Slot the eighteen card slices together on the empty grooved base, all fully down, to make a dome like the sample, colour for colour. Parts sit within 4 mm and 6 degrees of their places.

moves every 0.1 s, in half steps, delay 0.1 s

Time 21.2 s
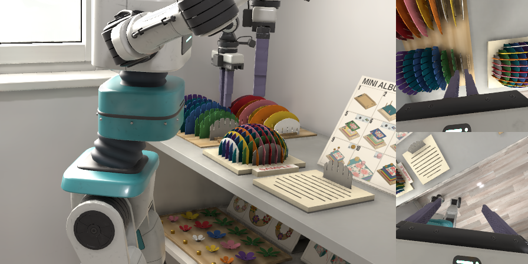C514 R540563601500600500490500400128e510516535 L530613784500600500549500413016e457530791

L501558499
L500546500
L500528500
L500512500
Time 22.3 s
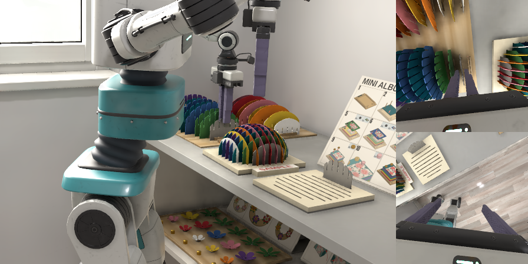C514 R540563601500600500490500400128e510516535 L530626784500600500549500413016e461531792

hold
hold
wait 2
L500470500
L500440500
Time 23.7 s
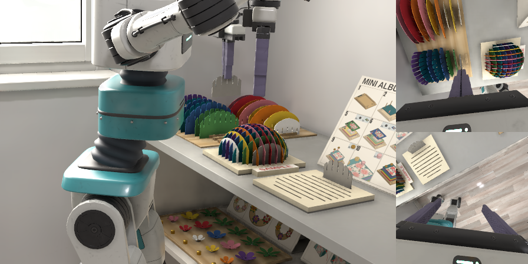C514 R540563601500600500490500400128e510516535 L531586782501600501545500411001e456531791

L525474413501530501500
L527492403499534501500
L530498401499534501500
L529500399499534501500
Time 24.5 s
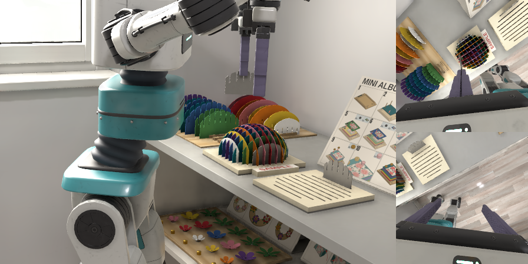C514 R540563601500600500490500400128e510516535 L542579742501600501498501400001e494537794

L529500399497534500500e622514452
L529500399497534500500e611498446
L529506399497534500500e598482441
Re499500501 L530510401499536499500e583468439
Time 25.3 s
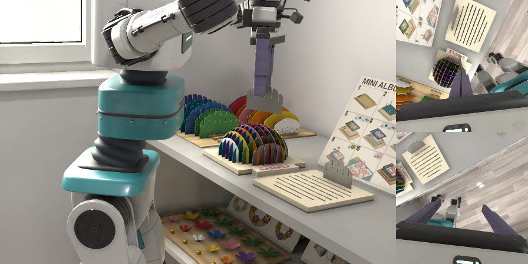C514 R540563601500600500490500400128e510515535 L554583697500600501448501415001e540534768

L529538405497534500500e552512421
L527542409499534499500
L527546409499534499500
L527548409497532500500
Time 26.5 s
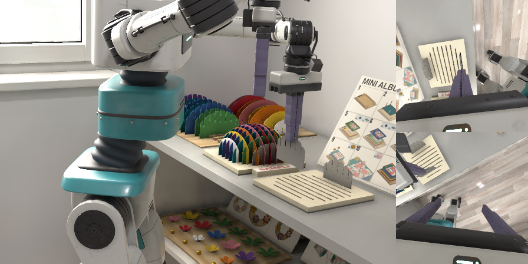C514 R540563601500600500490500400128e510516535 L567605652500600500415500448001e559542726

L501504499
L503520497506500503500
L504536493512500507500
L503548494512500507500
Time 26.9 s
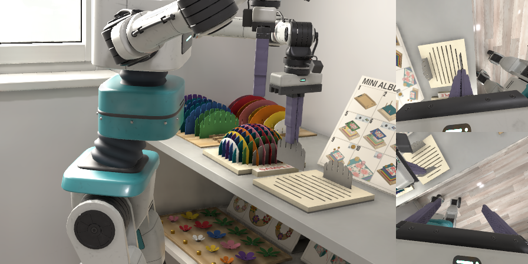C514 R540563601500600500490500400128e510516535 L567607651499600502415500448001e559543725

L500554500510500505500e499518476
L500546503506500503500e499514487
L500534500
L500518500
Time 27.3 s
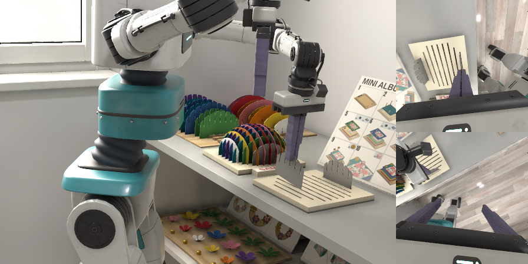C514 R540563601500600500490500400128e510515535 L568617651494599510415500448001e559547718

hold
L500500500499500499500
hold
hold
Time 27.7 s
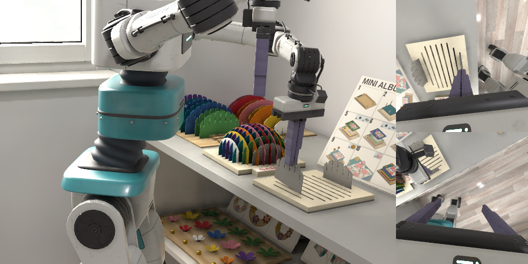C514 R540563601500600500490500400128e510516535 L568620651495599509414500448001e559548719

L500504500
L500510500
L501512499
L501510499
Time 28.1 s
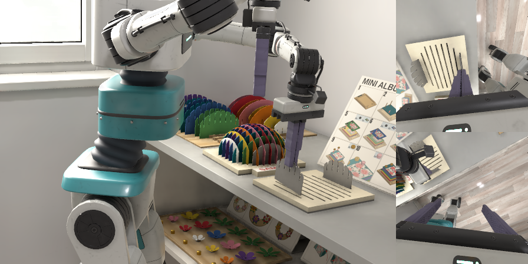C514 R540563601500600500490500400128e510516535 L568621651495599509414500448001e559549719

L503506497
L503504497
L501506499496500498500
L500512500493500496500
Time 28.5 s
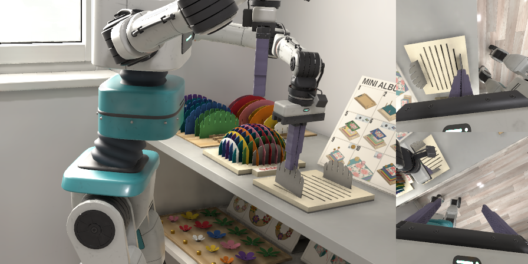C514 R540563601500600500490500400128e510515535 L568622650495599509414500448001e559550718

L499514501492500494500
L499514501490500495500
L498512504490500495500
L498510504492500494500
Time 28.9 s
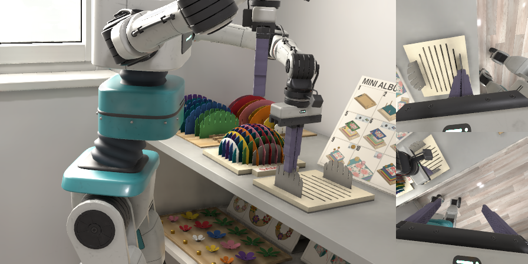C514 R540563601500600500490500400128e510516535 L567625651498600504414500448001e558551723

L499506501
hold
hold
L500502500499500501511
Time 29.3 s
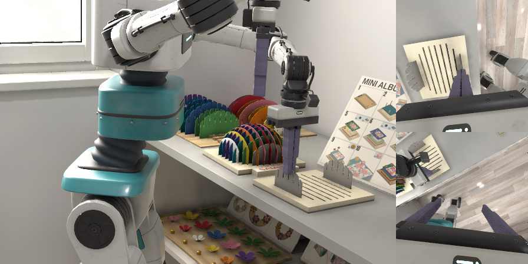C514 R540563601500600500490500400128e510516535 L567626652500600500414500448001e558552726

hold
L500500500
hold
hold
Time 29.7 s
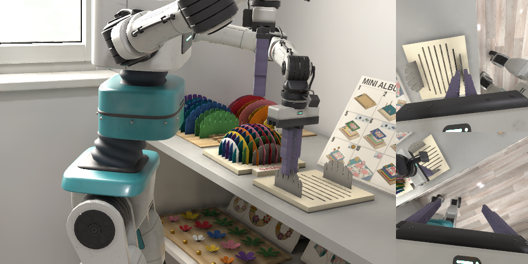C514 R540563601500600500490500400128e510516535 L567626652500600500414500448012e558553726

hold
L500472500
L500440500
L500414500
L499404501501500499506e506446497
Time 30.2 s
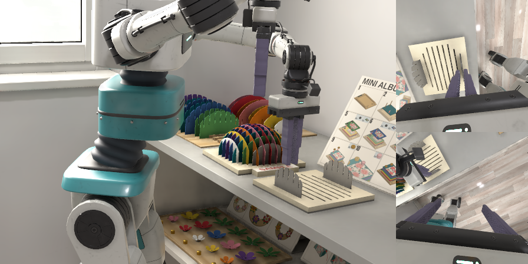C514 R540563601500600500490500400128e510516535 L567617652500600500414500448012e558550727

L497404508501496499500e503444506
L492414521500490500500
L486438549499482501500
L479464577501474501500
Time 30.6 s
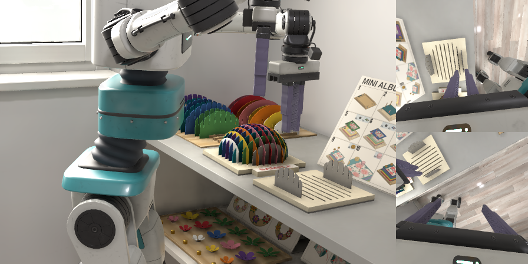C514 R540563601500600500490500400128e510515535 L566597655501600499417500444018e559538729

L473482594501470501500
L469496598500468503500
L468504601501466501500
L470508602501466501500e447500599
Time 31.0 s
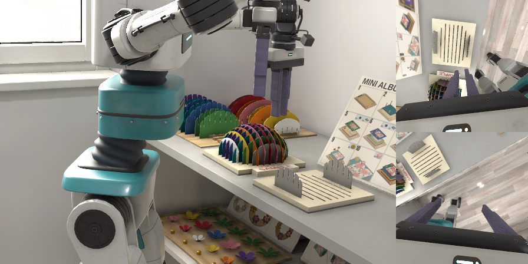C514 R540563601500600500490500400128e510515535 L560594676501600499433500426018e553537748

L468510601501466501500
L468512601501466501500
L470514599501466501500
L470514599501466501500
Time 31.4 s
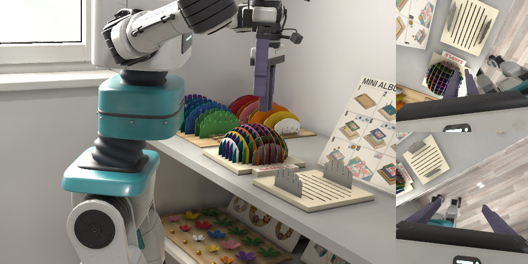C514 R540563601500600500490500400128e510516535 L553596699501600500454500411018e540538769

L470514599501466501500
L470516599501466501500
L471516601501466501500
L471516601501466501500
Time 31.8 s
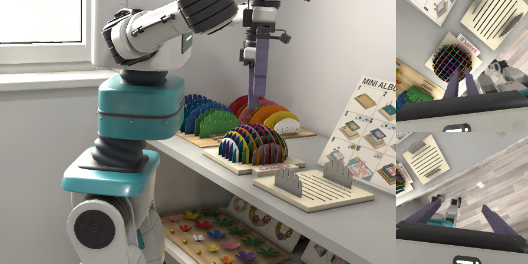C514 R540563601500600500490500400128e510516535 L547599721501600500480500402018e517539787

L470516599501466501500
L470514599501466501500
L470514599500466500500
L470516599500468500500e385492501
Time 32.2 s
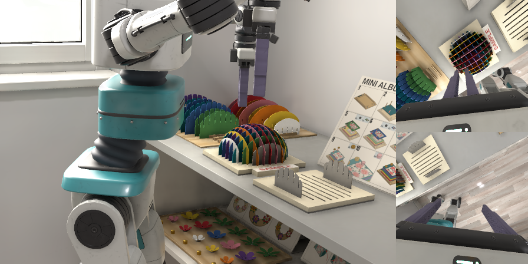C514 R540563601500600500490500400128e510516535 L540602743500600500506500400018e489538795

L470516599501468501500e400496492
L471514598503466500500e416494486
L471516598503466500500e424492483
L471516598500468500500e434496482
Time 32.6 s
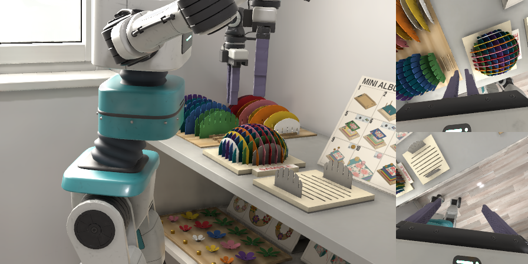C514 R540563601500600500490500400128e510516535 L534606766500600500531500405018e466536794

L471514598500474500500
L474514593503480500500
L478512570
L486506546503496500500
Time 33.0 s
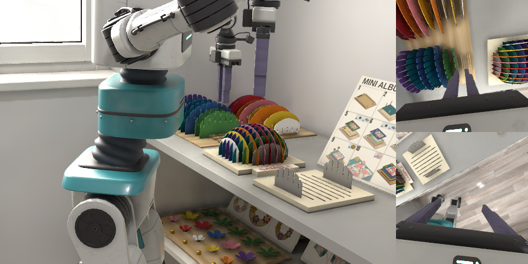C514 R540563601500600500490500400128e510515535 L528609786500600500548500412018e454535790

L492502524
L498500507500500500500
hold
hold
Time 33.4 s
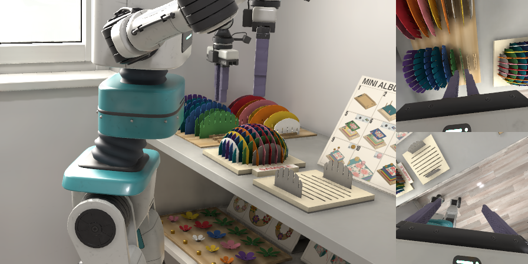C514 R540563601500600500490500400128e510515535 L526610791500600500549500413018e451534789

L500500500
hold
L500510500
L500526500
L501538499e508506503
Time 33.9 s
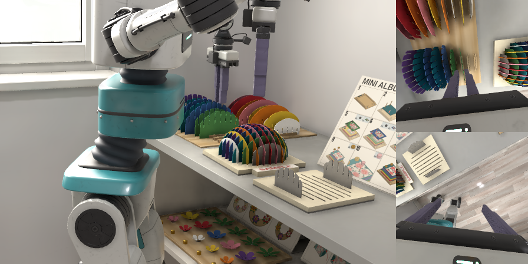C514 R540563601500600500490500400128e510515535 L526611791500600500549500413018e452534789

L500542500e508508503
L500536500
L500526500
L500514500
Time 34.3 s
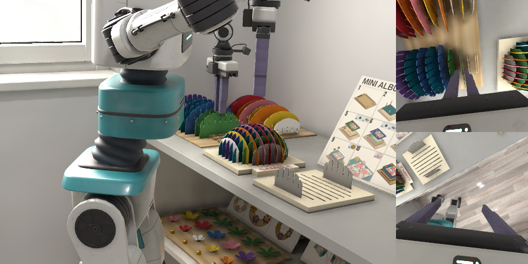C514 R540563601500600500490500400128e510515535 L527620791500600500549500413018e453535790

L500506500
hold
hold
L500498500500500500482
hold
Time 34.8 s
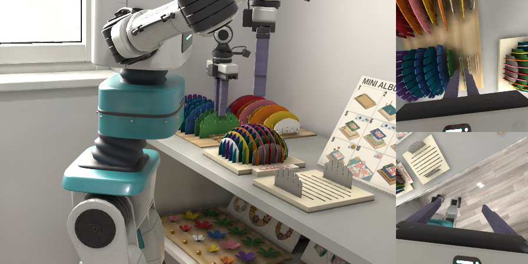C514 R540563601500600500490500400128e510515535 L526621791500600500549500413018e453535790

L500500500
hold
hold
hold
L500472500
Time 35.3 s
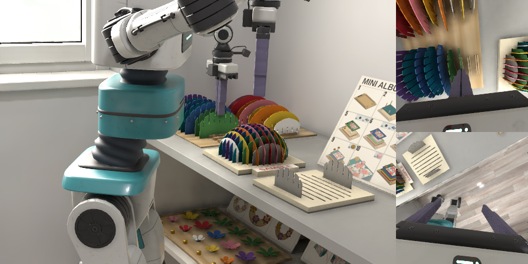C514 R540563601500600500490500400128e510515535 L526621791500600500549500413001e453535790

L500440500
L500416500e490502495
L500402500e494504497
L500396500e500502500
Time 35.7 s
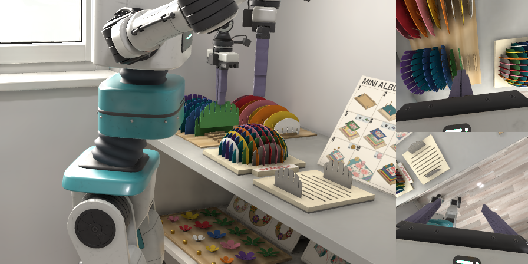C514 R540563601500600500490500400128e510515535 L527609791500600500549500413001e451534789

L499396499
L502400496500504500500e515486505
L507410488501510501500e521464505
L522430463500518503500e531450507
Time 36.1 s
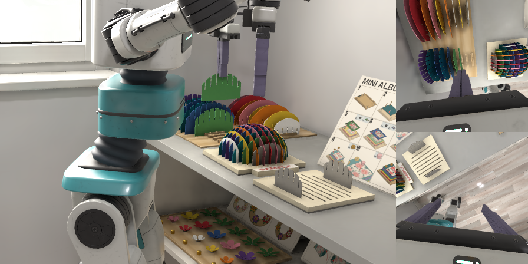C514 R540563601500600500490500400128e510515535 L527586790501600500548500412001e452533789

L539452436499526501500e544450508
L551476420500530500500e559468513
L554492411500534500500e577502521
L554500408499534501500
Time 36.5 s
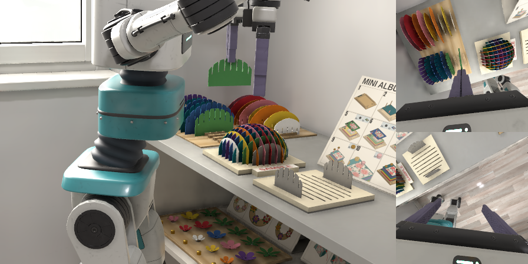C514 R540563601500600500490500400128e510515535 L534575778500600501531501405001e462524791

L555500410497534500500
L555500410499534499500
L555500410499534499500
Re500502500 L552502415499532501500e626556483
